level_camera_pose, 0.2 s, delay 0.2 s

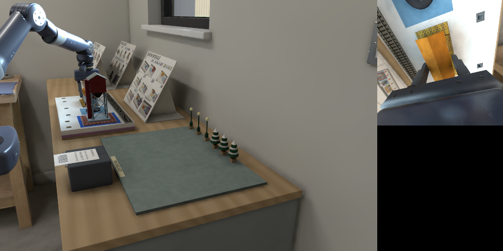R -484 372 1508, 0 100 1, -91 0 -41, 60. Base. Camera 452, 0 33 94, 100 -1 0
R379593627500600501409500459060 B500500500

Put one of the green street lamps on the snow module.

R379589627500600501409500459063
